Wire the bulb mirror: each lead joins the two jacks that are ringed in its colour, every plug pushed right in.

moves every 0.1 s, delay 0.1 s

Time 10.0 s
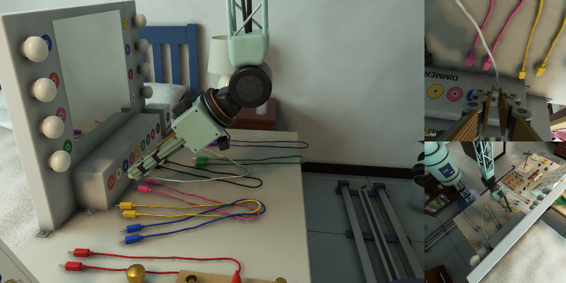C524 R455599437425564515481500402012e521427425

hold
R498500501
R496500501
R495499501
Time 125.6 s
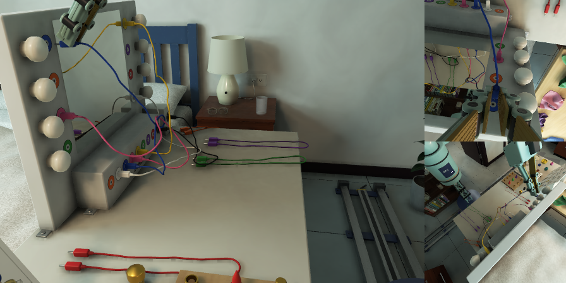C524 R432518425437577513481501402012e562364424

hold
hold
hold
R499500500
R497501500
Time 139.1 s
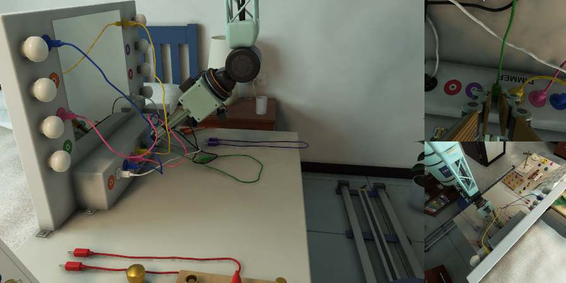C524 R456598479425564515481501402012e523426466

hold
hold
R501500500
R506496499
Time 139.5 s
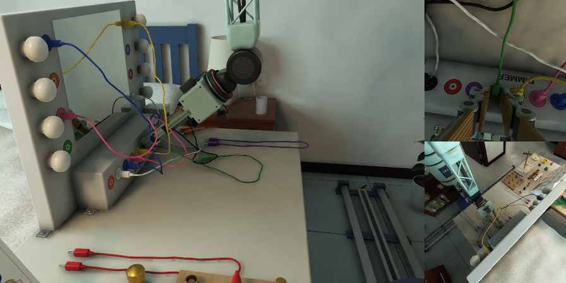C524 R456598479424564515481501402021e523426466

R511490498
R519482496
R527476495500499500500
R535472496500494500500
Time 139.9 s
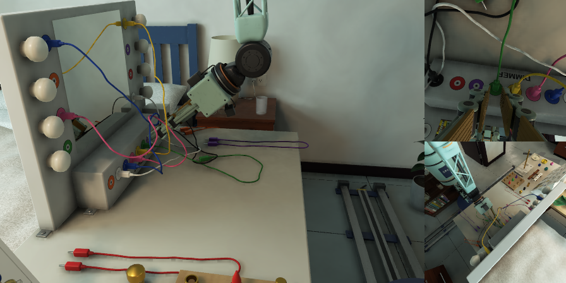C524 R464591478424563515481501402021e526419465

R539472498500488500500
R541480506499484500500
R542489513499482499500
R541497518498481500500
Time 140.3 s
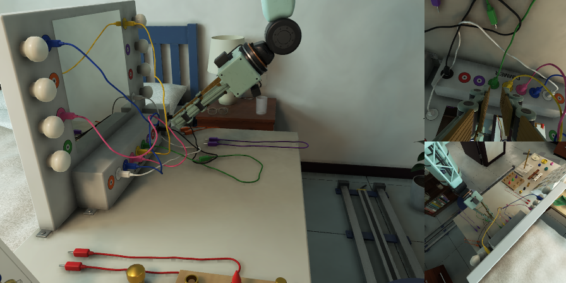C524 R482582480423564501501502400021e534410483

R540503519498481500500
R538511518498482500500
R537519515498482500500
R530521510498486500500
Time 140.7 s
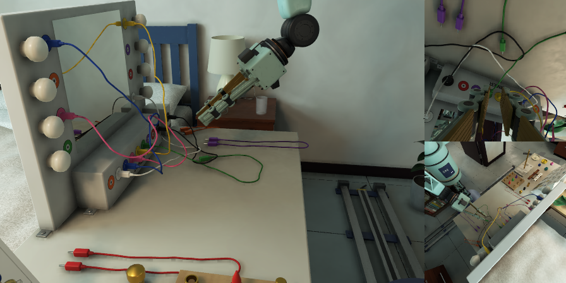C524 R498585487425564481526502403021e544415512

R519518506499492499500
R509511502499496499500
R504505500
hold
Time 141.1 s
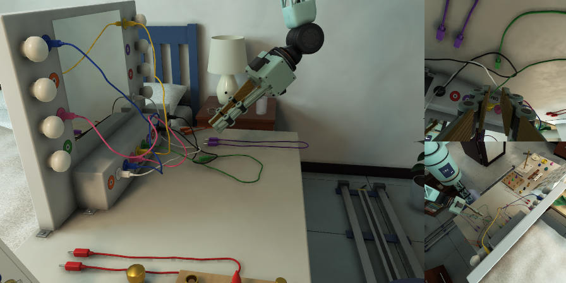C524 R504591488427564475533500406021e547421521

hold
R500501500
R497505499
R494510498
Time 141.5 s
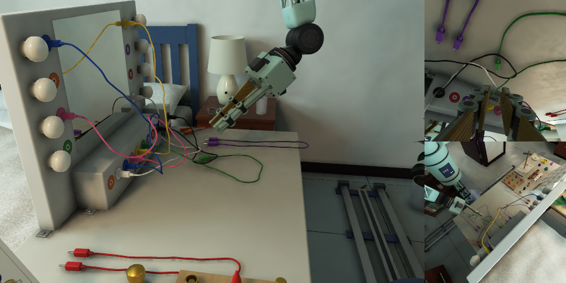C524 R503591488428564474533500406021e547421521

R488519497501499500500
R484527495
R485530494
R488527496
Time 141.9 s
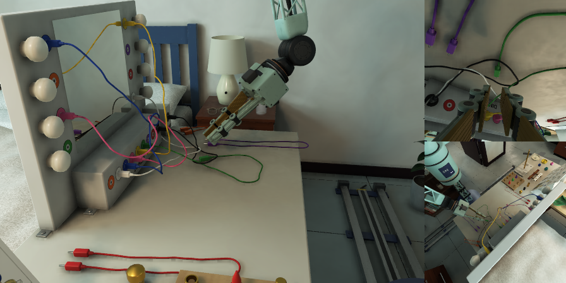C524 R497602486428564473535500406021e541431519

R493521498
R497518499
R499513500
R501509500
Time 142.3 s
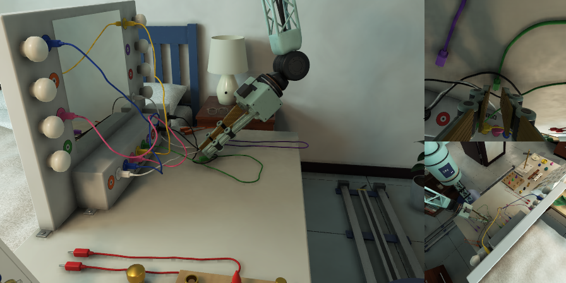C524 R495610486428564474534501406021e538440518

R501505500
R500502500
hold
R500500500500500500479
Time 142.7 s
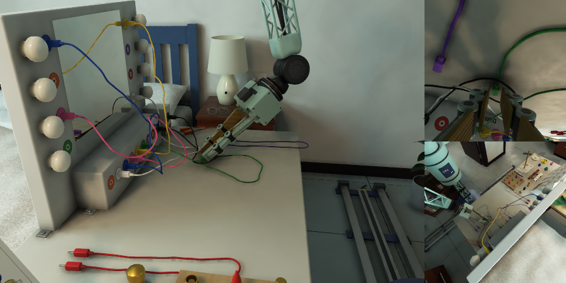C524 R495612486428564474534501406021e538441518

R500500500
hold
hold
hold
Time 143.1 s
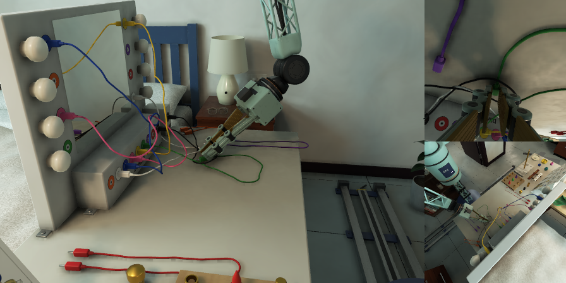C524 R495612486428564474534501406012e538441518

hold
R501494500
R503486501500501500500
R505475501500502500500
R505466500500503500500
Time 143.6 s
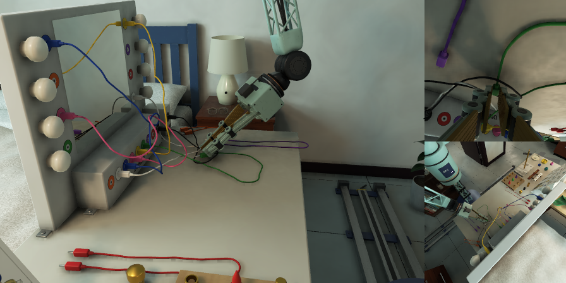C524 R497606486427564476532501405012e539435518

R502457498500504500500
R499452496500506500500
R497449496500507500500
R496448495500509501500
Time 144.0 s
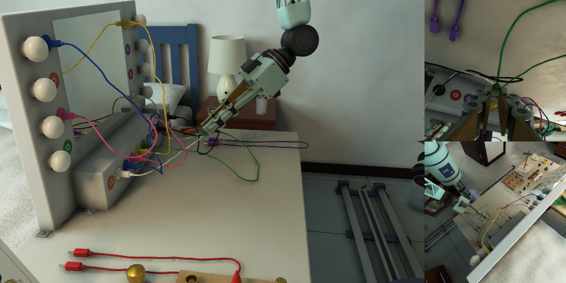C524 R497585485426564482524501403012e543414509

R496451495500509501500
R496457495500508501500
R497469496500506500500
R498481497500504500500
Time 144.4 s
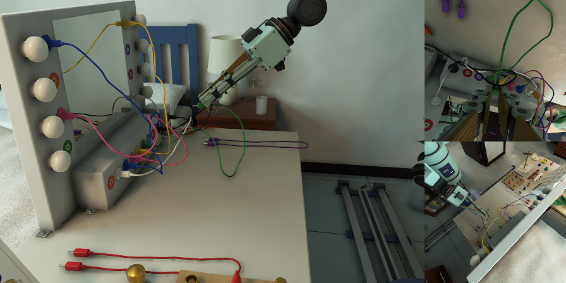C524 R496566483424564491513501401012e548395496

R499492498500502501500
R500497499
hold
hold
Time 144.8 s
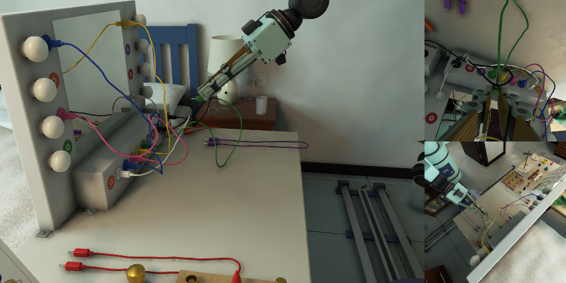C524 R495564482423564492511501401012e548393494

hold
hold
R500500500
R500499500
R499493498500501500500
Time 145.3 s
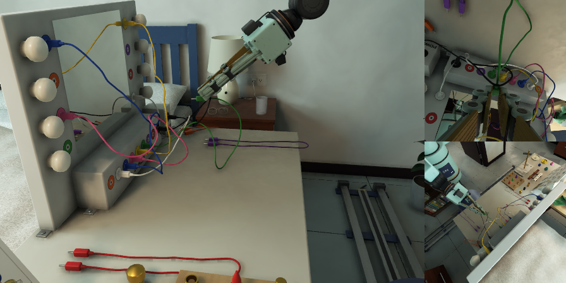C524 R495564482423564492511501401012e548393494

R499486493500503500500
R498478482500505499500
R497474470500506499500
R497480461501507499500
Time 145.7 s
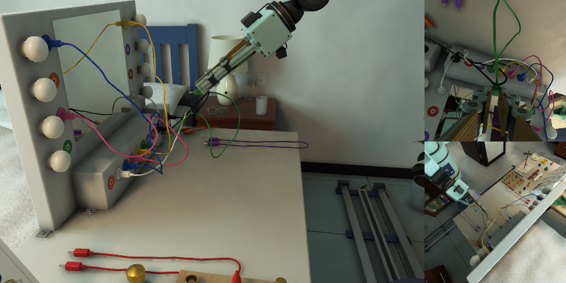C524 R494556475423564496505500400012e550385482

R498489457501508500500
R499497455500508500500
R498501456500508500500
R496507456500508500500
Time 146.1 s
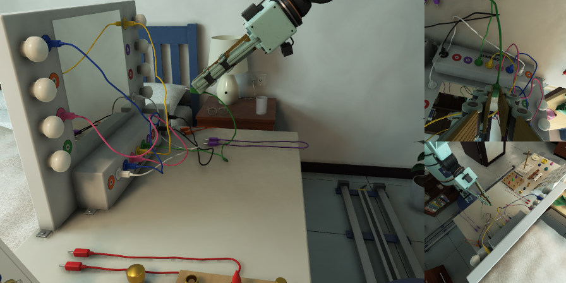C524 R493554457423564505494500400012e545382454

R493510455501507500500
R492509454501506500500
R489511452500505500500
R485513450
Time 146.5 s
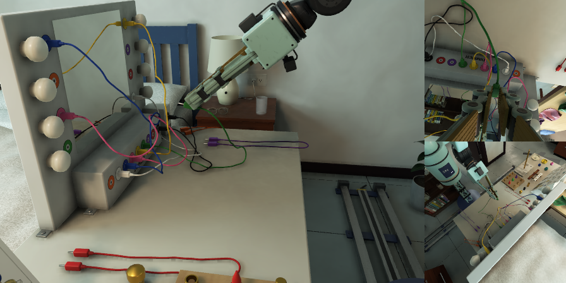C524 R489558437424564512485500401012e542387425

R482514451501502500500
R479516452
R475516454500501500500
R470516459499501500500
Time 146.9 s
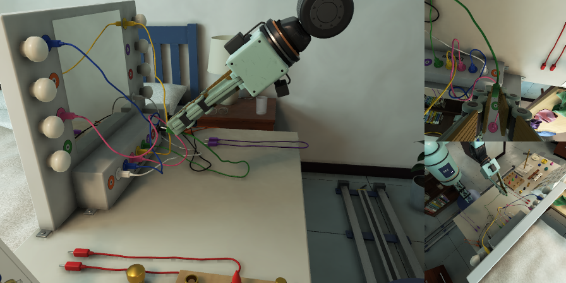C524 R479565416424563515482502402012e541394402

R462516468
R453514481
R448512495
R446508506
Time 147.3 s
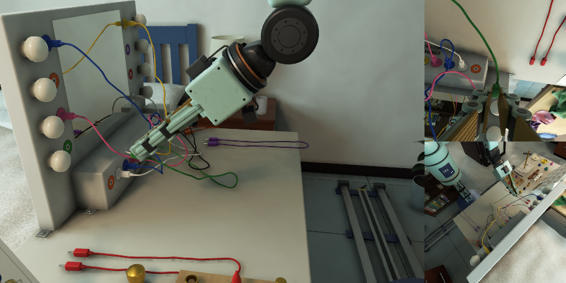C524 R460572406425564517480502402012e539401397

R454506516
R465504524
R477502531
R486502536
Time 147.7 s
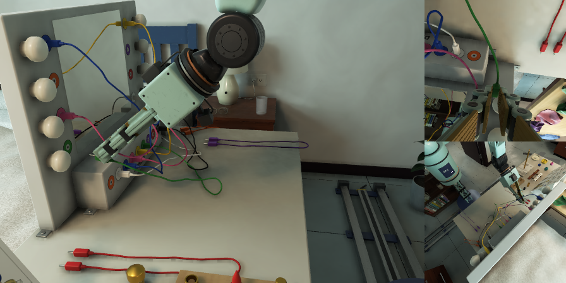C524 R444574415425564515481501402012e533405407

R485501532
R478500522
R476500512
R480499506
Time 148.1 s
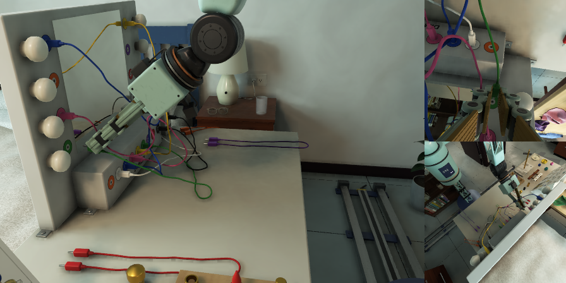C524 R434575425425564515482501402012e531407417

R489498503
R496499501
hold
hold
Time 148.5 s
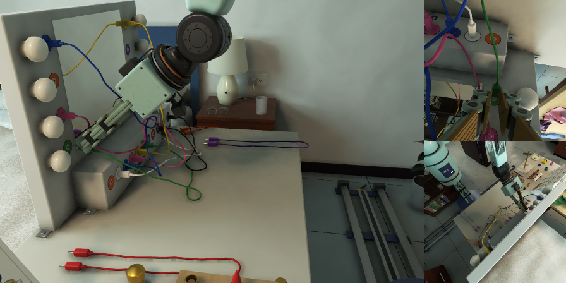C524 R432575425424564515482501402012e530408418

hold
hold
hold
hold
R499500500500500498500
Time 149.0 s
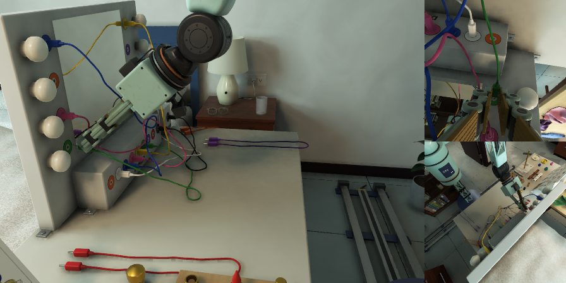C524 R432575425424564515482501402012e530408418

R499500500499500495500
R499500501499500493500
R499499501498500492500
R499499500498500492500
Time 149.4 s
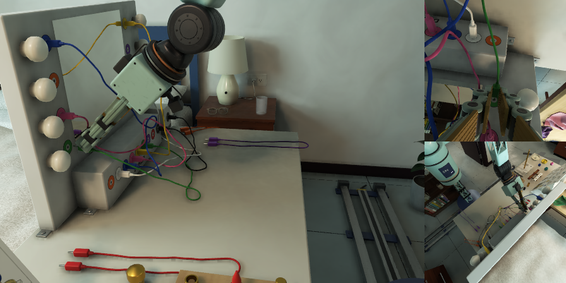C524 R431574426431571514481501402012e531405419

R499500500498500492500
R499499500499499493500
R499499500499499494500
R500499499
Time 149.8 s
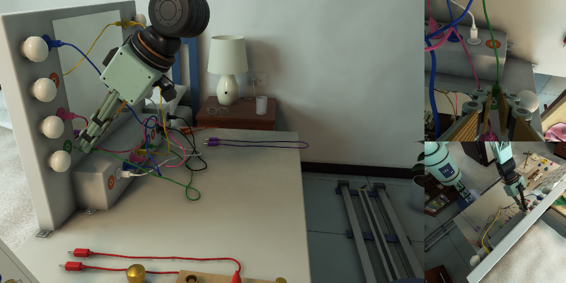C524 R431574426438577512482501402012e533402421

R500500499499500499500
R500500500
hold
R499500500
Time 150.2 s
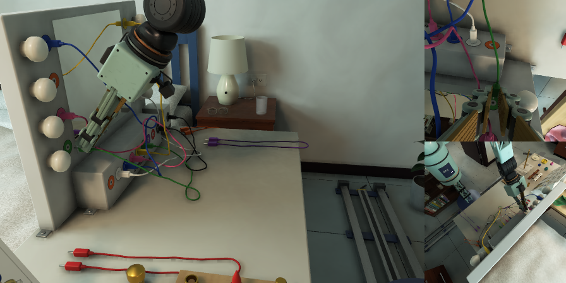C524 R431574425438578512482501402012e533401422

R497500501
R496500501
R495499501
R495499501
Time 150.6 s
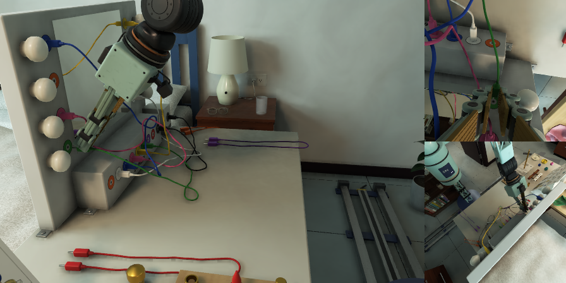C524 R430574426438578512482501402012e533402422

R494499502
R494500502
R494500501
R495499501
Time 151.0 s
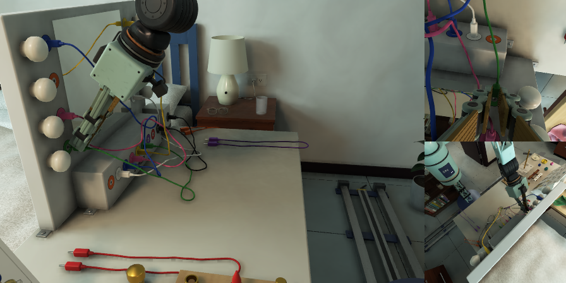C524 R427574426439578512482501402012e532403423

R497499501
hold
hold
R495499501
